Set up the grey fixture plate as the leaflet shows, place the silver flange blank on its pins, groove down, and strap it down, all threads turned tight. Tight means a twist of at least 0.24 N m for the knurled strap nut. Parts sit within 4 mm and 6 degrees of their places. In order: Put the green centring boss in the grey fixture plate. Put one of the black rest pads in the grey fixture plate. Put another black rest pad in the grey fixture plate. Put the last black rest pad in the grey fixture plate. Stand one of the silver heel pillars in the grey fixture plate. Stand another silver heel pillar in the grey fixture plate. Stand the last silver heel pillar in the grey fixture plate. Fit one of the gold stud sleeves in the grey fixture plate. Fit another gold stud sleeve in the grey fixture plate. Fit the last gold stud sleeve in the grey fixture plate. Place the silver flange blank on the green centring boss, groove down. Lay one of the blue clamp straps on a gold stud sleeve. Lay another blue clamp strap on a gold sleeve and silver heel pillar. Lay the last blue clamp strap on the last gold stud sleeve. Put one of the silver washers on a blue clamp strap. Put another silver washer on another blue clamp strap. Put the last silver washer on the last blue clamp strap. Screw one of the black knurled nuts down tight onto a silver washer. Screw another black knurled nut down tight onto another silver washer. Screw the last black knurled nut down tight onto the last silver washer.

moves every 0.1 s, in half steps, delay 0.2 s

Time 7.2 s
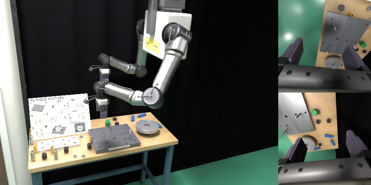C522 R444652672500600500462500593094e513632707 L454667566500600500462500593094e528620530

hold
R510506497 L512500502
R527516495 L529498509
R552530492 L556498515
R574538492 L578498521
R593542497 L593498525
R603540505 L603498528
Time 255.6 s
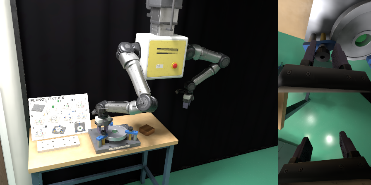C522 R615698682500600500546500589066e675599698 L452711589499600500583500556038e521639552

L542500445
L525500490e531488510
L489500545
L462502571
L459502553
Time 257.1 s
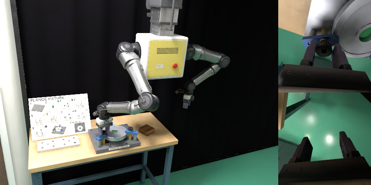C522 R615698682500600499545501589066e675599698 L454712586499600500583501556039e522637551

L538500429
L540500445
L525498490
L489500545
L462500571e465554530
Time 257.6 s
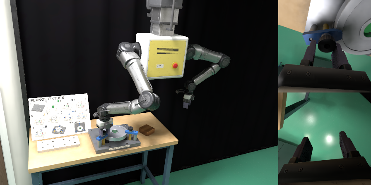C522 R615698682500600500546500589066e675599698 L458712579500600500583500556038e525632548

L458500555
L475502510
L511502455
L538500429
L540498445
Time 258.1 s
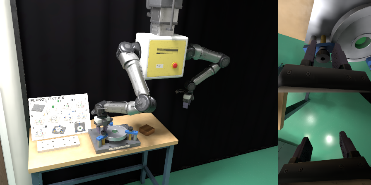C522 R615698683500600500546500589066e675598698 L451712588500600500583500556038e519639551

L525498490
L489500545
L462502571e468556528
L458502555
L475502510
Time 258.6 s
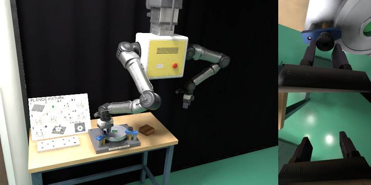C522 R615698682500600500545500589066e675599698 L457712582499600500582501557039e525633549

L511500455
L538500429
L540500445
L527498487
L491500541
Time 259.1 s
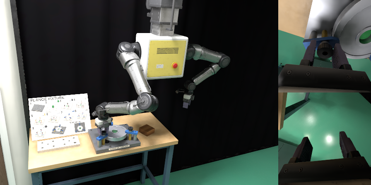C522 R615698683500600500546500589066e675599698 L456713583500600501583499556039e523634549

L462502571e465554530
L456500558
L471500515
L507500458
L539500427
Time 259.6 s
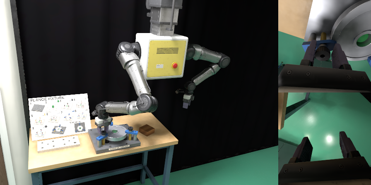C522 R615698682500600500546500589066e675599698 L452712588499600499582501557038e521639552

L544500440
L531498480
L499500519
L475500533
L476500529
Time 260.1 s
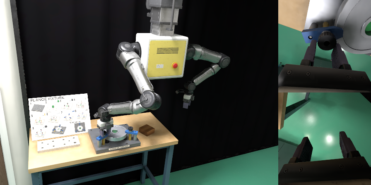C522 R615698682500600500546500589066e675599698 L459712579499600501583500556038e527632549

L489500511
hold
hold
L500500500500502500492
L500500500500506500500
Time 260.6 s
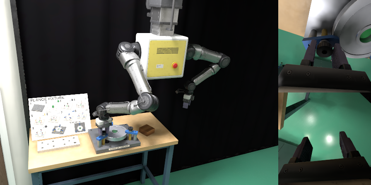C522 R615698682500600500546500589066e675599698 L455712584500600500583500556038e523636550

L500500500500514500500
L500500500500528500500e487490484
L500500500500564500500
L500500500500600500500e459472456
L500500500500618500492e477484476
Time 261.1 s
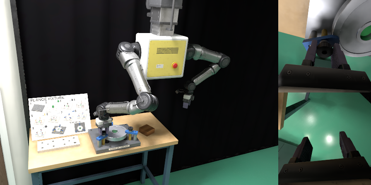C522 R615698682500600500546500589066e675599698 L455712584500600500588500547035e521634548

L500500500500612500504e487492489
L500500500499570502504e492494493
L500500500500530500500
hold
hold
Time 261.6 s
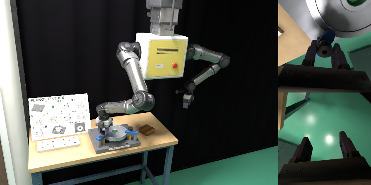C522 R615698682500600500546500589066e675598698 L455713584500600500593500464035e515630542

L499500502500502500504
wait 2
L499500502500524500500e507504505
L499498502500542500500e499498497
L498500499500532500500
L498500499500514500500
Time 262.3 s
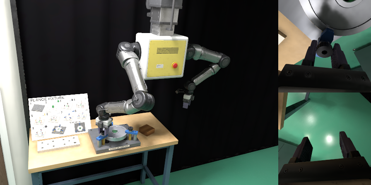C522 R615698682500600500546500589066e675599698 L455713584500600500588500452035e515630542

hold
hold
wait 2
L498500499500522500500e507504505
L498500499500540500500e509504505
L499500502499532502500
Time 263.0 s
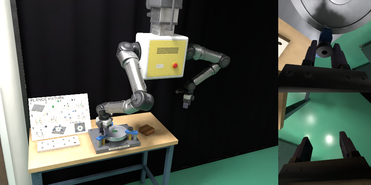C522 R615698682500600500546500589066e675599698 L455713584500600500582500443035e514629540

Le504500501
hold
hold
L499500502502504501531
hold
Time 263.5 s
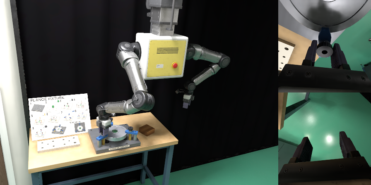C522 R615698682500600500546500589066e675598698 L455713584500600500571500429034e515630542

hold
hold
L500500500
hold
hold
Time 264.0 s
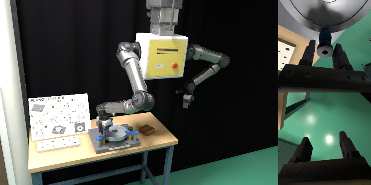C522 R615698682500600500546500589066e675599698 L455713584500600500570501428047e515630541

hold
L500496500
L500482500e515504510
L500464500e529502513
L502442501e530494511
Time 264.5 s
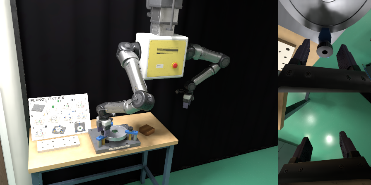C522 R615698682500600500546500589066e675599698 L455712584500600501569501428065e515630541

L498424499e531490510
L490418498e522494509
L479424498e507506509
L456442498e477524509
L435464497e454544514
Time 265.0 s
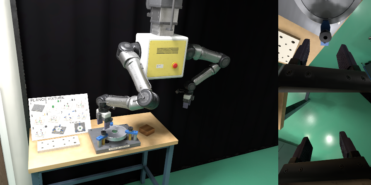C522 R615698682500600500546500589066e675599698 L454696584499600501569501428065e522628544

L422480498e435546507
L424492497e426534497
L439496496e438520494
L460498498e458512497
L481500499
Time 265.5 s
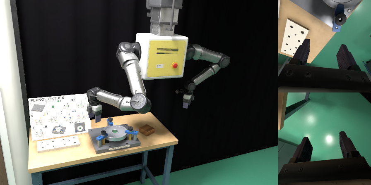C522 R615698682500600500546500589066e675599698 L438687583500600501569501428065e510637545

hold
hold
L500500500
hold
hold
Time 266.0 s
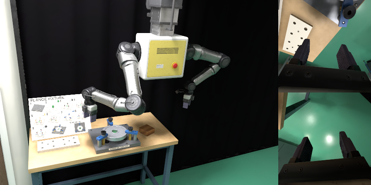C522 R615698682500600500546500589066e675599698 L433686583500600501569501428065e505638544

hold
hold
hold
hold
hold
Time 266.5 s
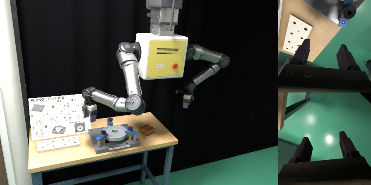C522 R615698682500600500546500589066e675599698 L433686583500600501569501428065e505638544

done
